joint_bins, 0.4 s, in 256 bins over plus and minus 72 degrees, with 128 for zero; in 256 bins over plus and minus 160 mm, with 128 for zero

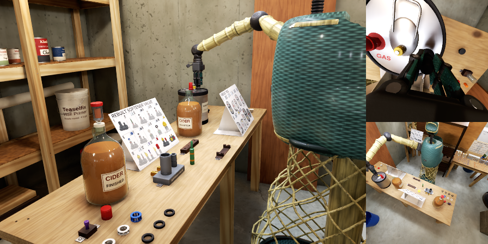R joints 123 37 23 65 -44 -67 -6, 893 -540 287, 0 -1 -100, 14 -99 1, 23. Torso joints 693. Base. Camera -129 1229 564, 53 -80 -27, -84 -54 -4

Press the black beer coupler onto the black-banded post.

127 128 128 128 128 129 128 0 128 128 128 128
